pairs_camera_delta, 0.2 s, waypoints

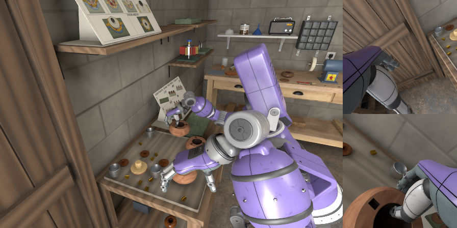R 5 74 1192, 1 87 48, -95 -14 28, 29, tips 16 23 124, 23 67 125, 7 67 125, -10 42 56. L 47 180 477, 2 87 49, 98 9 -20, 96, tips 15 12 123, 21 -106 124, 4 -106 125, -13 -107 122. Base. Camera 1592, -2 -87 -49

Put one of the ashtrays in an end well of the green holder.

R: position x=+40 y=-20 z=+35 rotation rx=-0.1 ry=+5.8 rz=+2.0 grip=-14 thumb thumb_x=+3 thumb_y=+41 thumb_z=-18 index index_x=-2 index_y=-22 index_z=-8 middle middle_x=-1 middle_y=-19 middle_z=-9 ring ring_x=+0 ring_y=+0 ring_z=+0 | L: position x=+0 y=+0 z=+1 rotation rx=+0.0 ry=-0.1 rz=+0.0 | base forward=-1 left=+0 turn_left=+0.0
